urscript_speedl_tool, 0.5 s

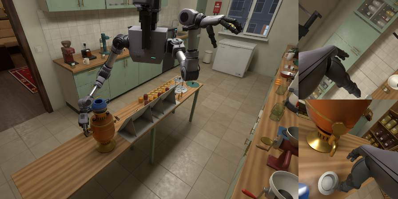R -512 1014 1045, 0 100 1, 17 1 -99, 82, tips 15 -2 124, 25 95 126, 5 95 126, -11 40 66, -27 38 59. L 350 162 756, 61 69 -38, -43 69 58, 96, tips 15 12 123, 26 -105 124, 5 -106 125, -16 -106 122, -40 -102 103. Base. Camera 1117, 2 55 83, 100 -4 0

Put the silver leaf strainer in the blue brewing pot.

speedl(in_tool([0.037, -0.066, 0.061, -0.01, 0.00, 0.13]), a=5) # right
rq_move(37) # right
set_thumb([0.000, 0.000, 0.000]) # right
set_index([0.000, 0.000, 0.000]) # right
set_middle([0.000, 0.000, 0.000]) # right
set_ring([0.000, 0.000, 0.000]) # right
set_little([0.000, 0.000, 0.000]) # right
speedl(in_tool([0.000, 0.000, 0.000, 0.00, 0.00, 0.00]), a=5) # left
rq_move(0) # left
set_thumb([0.000, 0.000, 0.000]) # left
set_index([0.000, 0.000, 0.000]) # left
set_middle([0.000, 0.000, 0.000]) # left
set_ring([0.000, 0.000, 0.000]) # left
set_little([0.000, 0.000, 0.000]) # left
set_base([0.000, 0.000, 0.000])
